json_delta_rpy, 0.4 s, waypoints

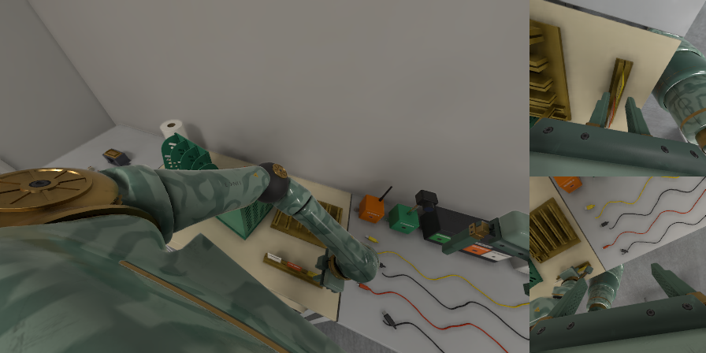R 407 -234 386, 0 0 -100, 0 -100 0, 110. L 317 -6 90, -5 25 -97, -97 -23 -1, 28. Base. Head 36 48. Camera 87 46 741, 54 39 -74, 59 -81 0

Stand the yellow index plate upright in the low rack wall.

{"right": {"position": {"x": 0.1, "y": 0.0, "z": 0.0}}, "left": {"position": {"x": 1.0, "y": 0.3, "z": -20.8}, "rotation": {"roll": 0.2, "pitch": -0.3, "yaw": 0.3}}, "base": {"forward": 0.0, "left": 0.1, "turn_left": 0.0}}
